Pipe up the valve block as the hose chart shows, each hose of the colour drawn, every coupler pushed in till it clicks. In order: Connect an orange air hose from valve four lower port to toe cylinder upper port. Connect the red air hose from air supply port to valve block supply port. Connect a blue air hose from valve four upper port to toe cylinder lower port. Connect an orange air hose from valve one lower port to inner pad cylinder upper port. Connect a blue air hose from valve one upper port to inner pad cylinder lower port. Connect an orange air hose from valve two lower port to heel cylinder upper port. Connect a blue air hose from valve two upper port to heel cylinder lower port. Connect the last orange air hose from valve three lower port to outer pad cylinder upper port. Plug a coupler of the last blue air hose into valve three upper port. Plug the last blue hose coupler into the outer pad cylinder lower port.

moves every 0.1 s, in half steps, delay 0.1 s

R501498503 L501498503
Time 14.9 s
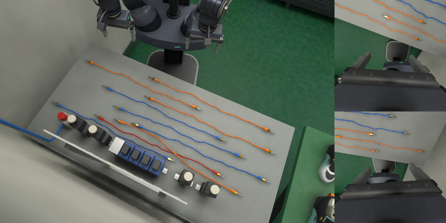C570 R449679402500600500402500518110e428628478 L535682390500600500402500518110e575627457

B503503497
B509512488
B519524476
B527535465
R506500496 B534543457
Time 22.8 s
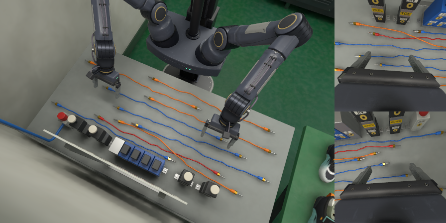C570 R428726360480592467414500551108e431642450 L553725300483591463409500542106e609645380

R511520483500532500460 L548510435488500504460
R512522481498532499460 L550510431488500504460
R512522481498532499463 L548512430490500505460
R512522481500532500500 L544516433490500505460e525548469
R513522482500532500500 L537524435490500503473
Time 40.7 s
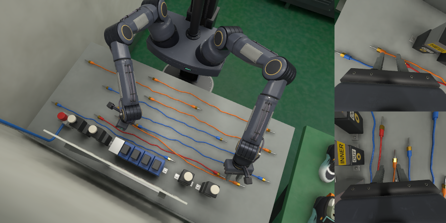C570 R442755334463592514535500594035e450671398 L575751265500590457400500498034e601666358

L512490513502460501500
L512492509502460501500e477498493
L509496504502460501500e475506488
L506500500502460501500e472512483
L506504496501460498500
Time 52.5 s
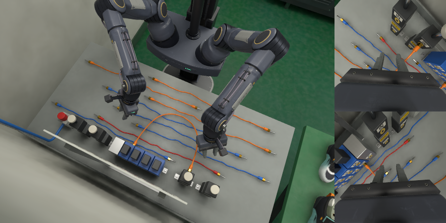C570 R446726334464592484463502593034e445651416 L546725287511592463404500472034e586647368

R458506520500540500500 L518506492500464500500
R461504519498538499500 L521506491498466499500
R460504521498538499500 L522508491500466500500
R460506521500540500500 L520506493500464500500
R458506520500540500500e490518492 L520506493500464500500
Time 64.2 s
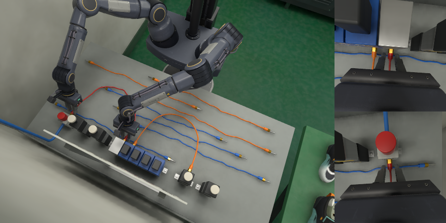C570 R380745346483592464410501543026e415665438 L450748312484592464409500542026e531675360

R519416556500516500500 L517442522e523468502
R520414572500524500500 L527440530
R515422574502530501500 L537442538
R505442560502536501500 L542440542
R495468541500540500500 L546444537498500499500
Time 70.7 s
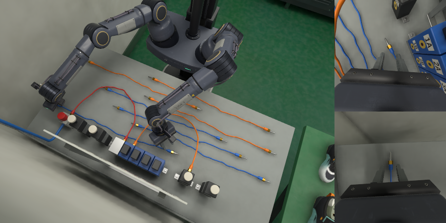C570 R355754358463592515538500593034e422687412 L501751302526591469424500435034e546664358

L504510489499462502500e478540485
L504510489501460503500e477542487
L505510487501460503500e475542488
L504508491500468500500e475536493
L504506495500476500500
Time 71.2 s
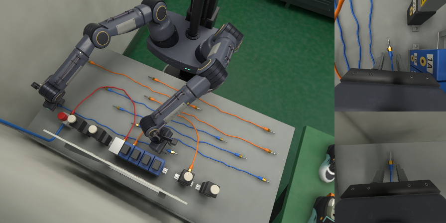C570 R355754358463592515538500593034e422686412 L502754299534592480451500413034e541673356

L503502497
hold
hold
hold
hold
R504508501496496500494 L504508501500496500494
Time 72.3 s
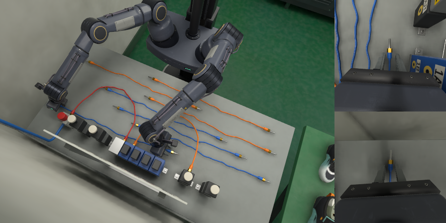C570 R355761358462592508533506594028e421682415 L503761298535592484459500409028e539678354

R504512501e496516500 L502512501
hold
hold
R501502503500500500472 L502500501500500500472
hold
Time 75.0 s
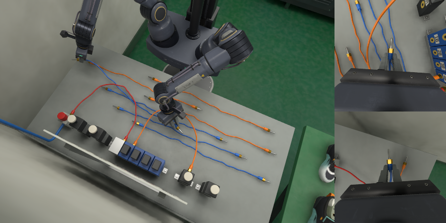C570 R391733414461592493498506600013e447630473 L511740326524592469422499437013e560645369

R565472503501468498500 L504482506499540504500
R563474492501468498500 L503482503499540504500
R563474487500468500500 L502482501498538506500
R564474484500468500500 L504482500498538506500
R571474471500468500500 L514482492499538508500
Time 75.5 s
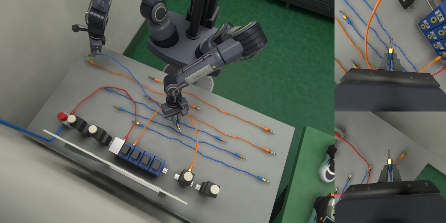C570 R405727414464592484473506596013e455627481 L511737327510592461406495465013e569642372

R575474455500468500500 L523480485498538510500
R579476438502470501500 L535480475498534512500
R578478423502474501500 L545480470499530515500
R575482415503476499500 L554482465501526515500
R574482411500478500500 L555482461501522515500
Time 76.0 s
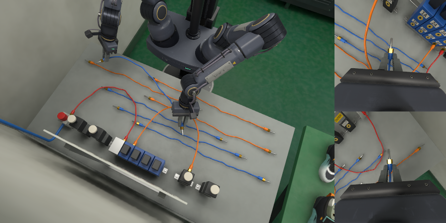C570 R424721401469592476448505585013e456627482 L518732322489591460401486496013e584639377

R572482412500480500500 L555482461501520515500
R572482412500480500500 L555482463501520515500
R569484413500480500500 L555484463501520515500e566522506
R570484411499480502500 L555484463501520515500
R568488410499480502500 L553488462503520516500
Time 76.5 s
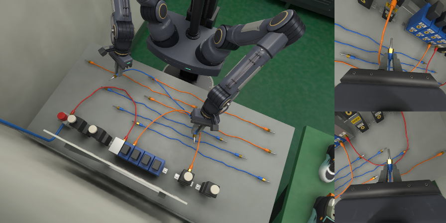C570 R443716378474592471433504574013e448629465 L532728312469588465405472514013e601641381

R566492405502478501500e483524404 L549494461504520517500
R559502400502478501500e487532399 L540506457506520519500
R552514398500478500500e494538397 L528518455507518522500
R544526401499480502500e501540400 L516530457508516524500
R535534402499480502500 L505538457508512524500
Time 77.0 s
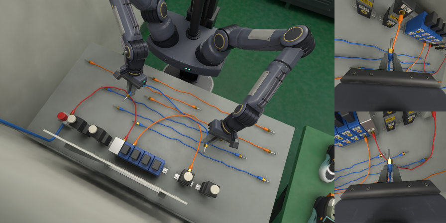C570 R459716352479592468420502560013e445636440 L543728301449583476415456528013e616654376

R527542399499480502500 L497550456510510525500
R522548403499482502500 L490554458510510525500
R516552412499484502500 L480558462509508522500
R509556426499486502500 L470558472506506517500
R498552448 L459554484505504510500
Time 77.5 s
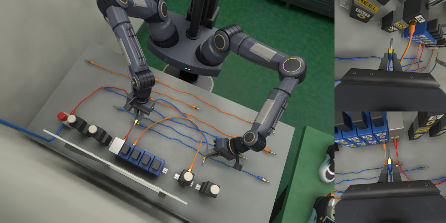C570 R467728326483592466411500546013e448650415 L542741289430571488430436531013e621679362

R493548467498496499500 L453548495502502505500
R490540481 L452540501
R489536489 L460534504
R494520493 L474520505e489520489
R498506499
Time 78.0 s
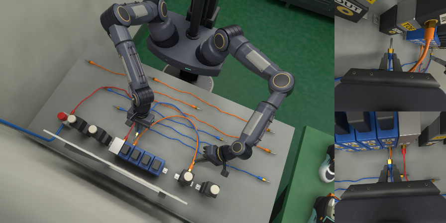C570 R466741317484592465409500542013e449660406 L531755287426567491434432531013e615691354

hold
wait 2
L499498502
hold
R497498503 L497498503
R496498505
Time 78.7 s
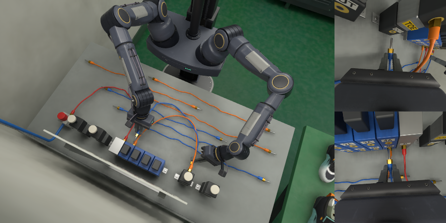C570 R466741316484592465409500543013e449660406 L530755287426567491434432531013e615692354

hold
L499498504
hold
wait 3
R498500499 L497498501
R493500491 L493498491
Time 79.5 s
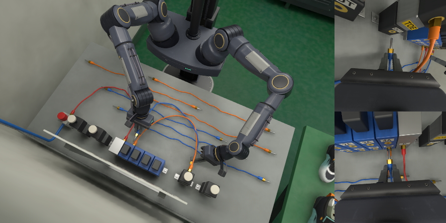C570 R466741317484592465409500543013e449659406 L530755287426567491434432531013e615692354

R488500481 L488498481
R488500476e499524485 L485498477
R487498478499500502500e500526483 L488498476
R486496475 L486498474
R482498468 L482496468
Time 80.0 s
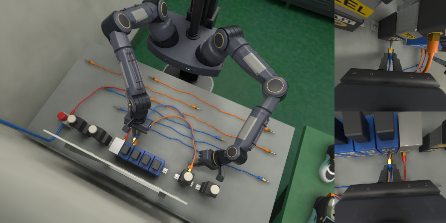C570 R463742311483592466409500542013e449665403 L527755281426567492434432531013e609695351

R477496459 L478496462
R478500457 L476496457
R478498462 L480496462
L487498478
R488498481
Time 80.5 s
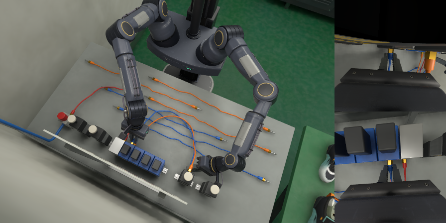C570 R461741306484593468410499543013e452670399 L525755276427568494434432531013e601698347

R489498483 L489498483
R495498492 L494498493
R497498501 L499498504
R499498504 L498498506
hold
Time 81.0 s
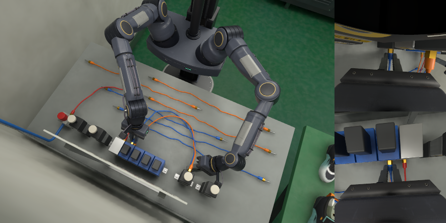C570 R461742306484593466409500543013e451668400 L525755276427567492434432531013e604696348

hold
R497498501497500501513 L497498503498500499513
hold
hold
hold
hold
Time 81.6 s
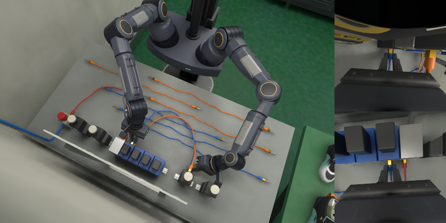C570 R461742306484592466409500542015e451668400 L525755276427567491434432531025e604696348

hold
hold
L501496503
hold
R499498504
hold
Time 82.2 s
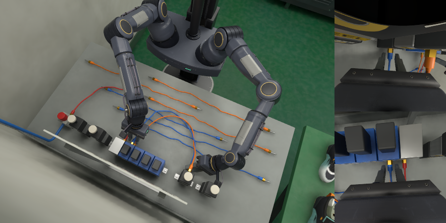C570 R461742306483592465409500542026e451668400 L525755276427567491434432531026e604696349

R499494504 L501494503
R501472509 L520476499
R506448517500502500508 L539456498500498500508
R516436538498510499500 L553434507499494497500
R524440560500518500500 L555422523498490495500
R529448577500526500500e505442543 L557412536496484494500e553420552
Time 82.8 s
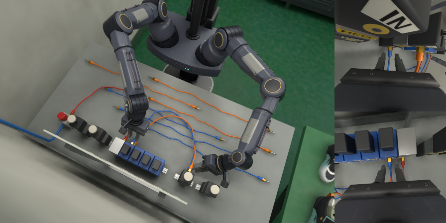C570 R462733309482592465411500545033e451662404 L532747276427568490433432530026e609691351

R531456582500530500500 L558412545497480492500e552410565
R524472573500534500500 L562424545498474489500e541404573
R519484563501536498500 L568434541497470486500
R514494552501536498500 L571458533497468484500
R513496545500536500500 L567480525497466484500
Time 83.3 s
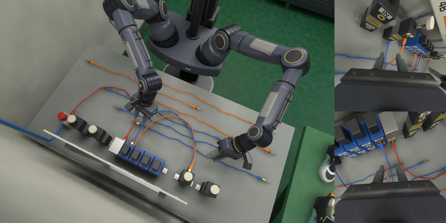C570 R470724329473592471428501570034e455647415 L550726287439574471421441515034e621662373

R512498543502536501500 L566494518498464482500
R511498545502536501500 L565500514500464483500
R511498545500536500500 L563504513502464484500
R511496545500536500500 L561504514502466484500
R511496545500536500500 L563504515503464482500
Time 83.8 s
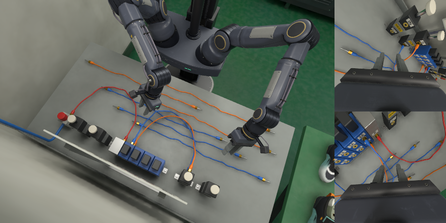C570 R473723340465592482454500589034e460643417 L567726290463581455412453488034e615646385

R511498545500536500500 L563504513504464482500
R511500545500534500500 L563504513504464482500
R512498543500536500500 L563504513506464483500
R512496543500536500500e505496504 L563502513508464484500
R511496545500536500500 L563504515508464486500
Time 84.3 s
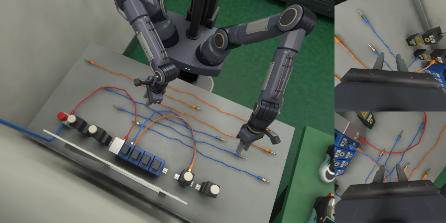C570 R476723351461592494486500599034e463641419 L584727294491587452415468458034e607639389

R511498545501536498500 L563504515508464486500
R512498543500534500500 L563504515509466486500
R512500543500534500500 L562504513512466485500e497506486
R512506543500536500500 L563506513514464486500
R510528540500534500500 L565508516513462488500
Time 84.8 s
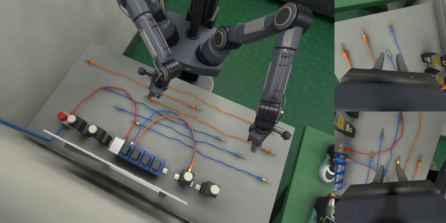C570 R479723361461592506517501599034e465639421 L600729297516591461430483431034e605639387

R507552533500532500500 L563514515512464490500
R504572523501524498500 L562538513512468492500
R502584511501516498500 L560562512512472492500
R500588506500510500500 L549578512508480495500
R499584504500506500500e503538458 L537582510506486496500
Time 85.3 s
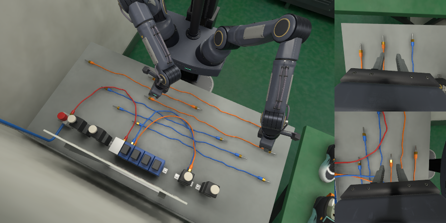C570 R481737367464592515538500593034e467642416 L615737299532592477450496413034e604643380

R499574504500506500500e500536461 L531578509503490497500
R499558502 L523562507503494499500
R499532502498502499500 L513534505501496498500
hold
R499500502
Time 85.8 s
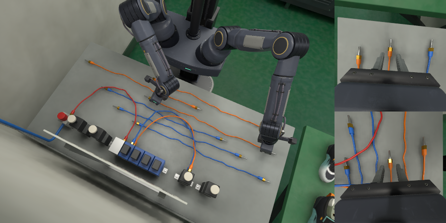C570 R481754367464592517542500591034e468650407 L623755301535592484458500409034e606651372

L499496504
hold
hold
R499512504500502500494 L502510501500502500494
R496524505 L504524500
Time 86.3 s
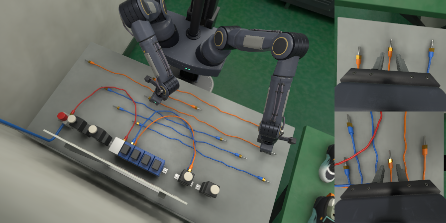C570 R481755367465592516542500591034e468650407 L623755301536592483458500409034e605651372

R497530503 L504530500
R497524501 L502524501
R499522504 L499520502
R499518504 L499516502
R499510502
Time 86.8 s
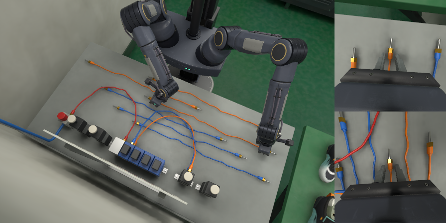C570 R480762367465592517543500590028e469653404 L623762300536592483457500410028e606654368

hold
R499502502500500500472 L499502502499500502472
hold
hold
hold
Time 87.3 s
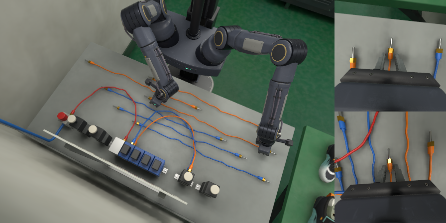C570 R480762367464592517543500590014e469653404 L624762301535592483457500410014e606655368

hold
hold
L497502501
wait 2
R502474501 L494472504e505488515
R505442498 L490440505500502500500e504472529
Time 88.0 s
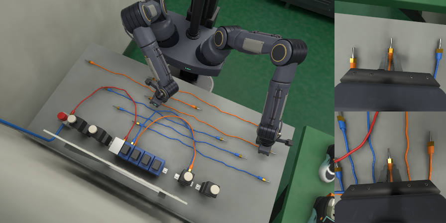C570 R480762367464592517543500590013e469653404 L623762300535592483457500410013e606655368

R509412499498494499500 L490410509500508500500e500456545
R512402502500484500500 L489400513500514500500e500452551
R514398503500474500500 L490396515500524500500e503452561
R516400502500466500500 L492400516500534500500
R520414503500462500500 L488412521500538500500
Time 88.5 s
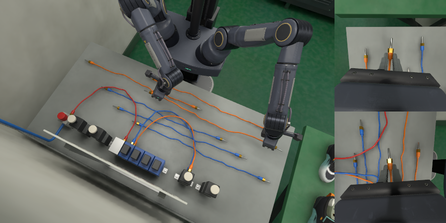C570 R484736367463592510527500596013e468642416 L621737303532592477442500418013e606642384

R528434506500462500500 L484432526500538500500
R532456506500462500500 L480454529501538498500
R537464505500460500500e503488516 L479466533501540498500
R538470508500462500500e501492513 L478470536500538500500
R536472507500462500500e501490513 L475470538500538500500
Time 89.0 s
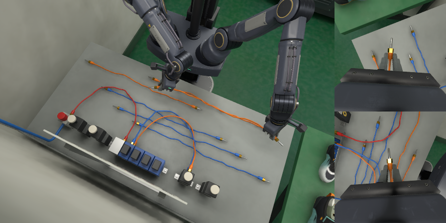C570 R491725368461592498495500600013e469637422 L616725309524592469420500440013e606635396

R526474505500462500500e498490516 L466472534500538500500
R512474502500460500500 L450472530500538500500
R485478499500464500500 L426476526500536500500
R462480494500468500500 L402480521500534500500
R440486490500472500500 L390484514500530500500
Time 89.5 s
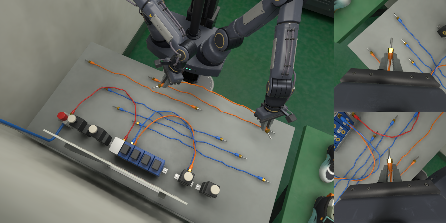C570 R494718368464592485463500593013e466634428 L603719317512592462405500470013e602629408

R431488489500474500500 L385488510500526500500
R430490488500476500500 L388490507502522501500
R428490488500478500500 L386490508501522503500
R427490490500478500500 L386488506499522502500
R429488490498478499500 L388490507500524500500
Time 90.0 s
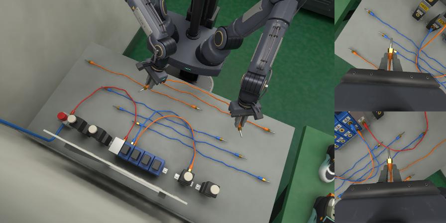C570 R476716364468592478443500582013e456632437 L574716318503592461400500492013e601629407

R428488488498478499500 L386490508500524500500
R428490486499478502500 L386492506500522500500
R430494482499476502500 L386500502499522502500e492522435
R431496478500476500500 L388510496499524502500
R436500472500478500500 L395524490500522500500
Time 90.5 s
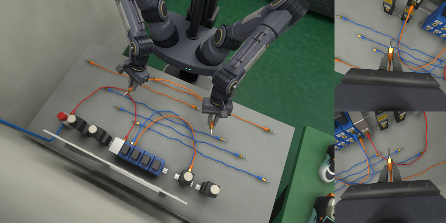C570 R458714359473592471427500568013e449632445 L544715319495592461401500512013e599632395

R438504466500478500500 L394534486500522500500
R445510460500480500500e468522482 L401548480500520500500
R450512457498482499500e469526475 L410556477499520502500
R456514453499482502500e471528470 L416566473499518502500
R460516453499482502500 L424568469497518501500
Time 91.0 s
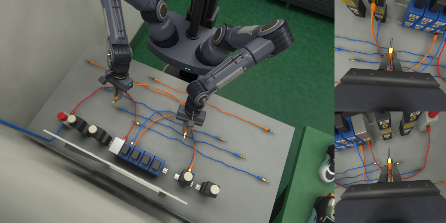C570 R442717348479592467415500553013e440638441 L517728312488592463405500532013e587645370

R461520451500484500500 L425572465498516499500
R464524454498486499500 L432572466499514502500
R472534462498490499500 L447570469499510502500
R480546467 L468566473499506502500e466554459
R486550475499498502500 L483556477e475546469
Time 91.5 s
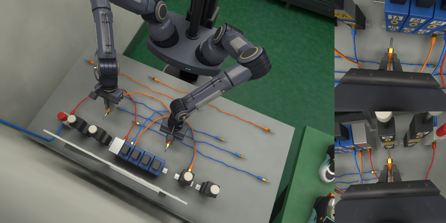C570 R433725336483592464410500543013e435647431 L501747304484592465409500542013e574659356

R490546481 L491546479498502499500e481538476
R495526492 L495526490
R499508497
hold
hold
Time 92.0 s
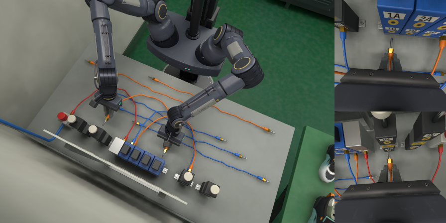C570 R432732333483592464410500543013e434650428 L500754301484592464410500543013e572664353

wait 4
R504498501
hold
hold
hold
R495498490 L495500490
R491498479 L491500479
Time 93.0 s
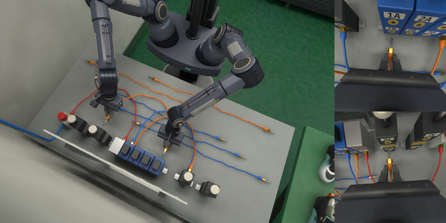C570 R432732333483592464410500543013e434650427 L500754301484592464410500543013e572664353

R488498474501500498500 L488500474
R490498477 L490498477
R486498474 L486496474
R485498466 L482496468
R481496461 L480496462499500502500
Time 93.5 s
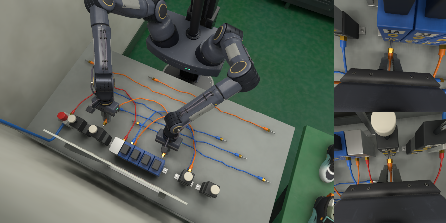C570 R429732327484592465410500543013e434654422 L497754295484592465409501543013e569668351

R480498458 L480498458
R481498461 L480496462
hold
hold
R493498485 L491498484
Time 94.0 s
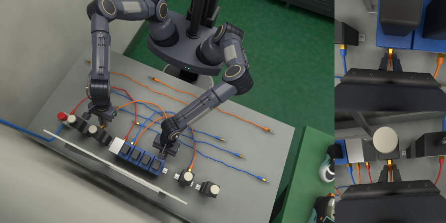C570 R427732322484593467410500543013e434659417 L495754290485593467409500542013e565673349

R497498492 L496498494
R501498503 L500498504
hold
R501498503 L500498504
hold
